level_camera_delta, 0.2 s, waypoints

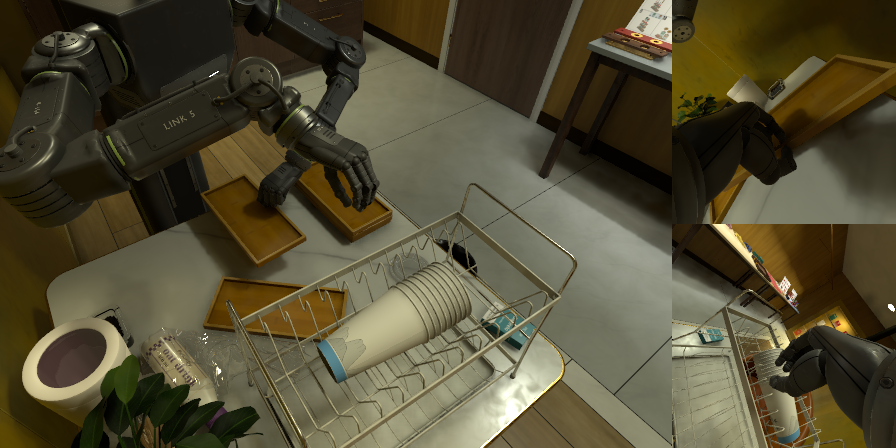R 27 412 455, 24 92 -32, 90 -33 -27, 14, tips 13 26 104, 18 52 106, 3 52 105, -11 53 102, -23 55 91. L -156 690 735, -18 97 -18, 70 26 67, 0, tips 14 -29 91, 16 -44 92, 6 -38 52, -9 -35 48, -18 -34 43. Base. Camera 1509, 0 71 70, 100 0 0

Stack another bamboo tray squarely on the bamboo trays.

R500500500500500500499t500500500i500500500m500499500r500500500l499499501 L563485539500501500501t502482488i503516489m500500500r500500500l500500500 B500500500
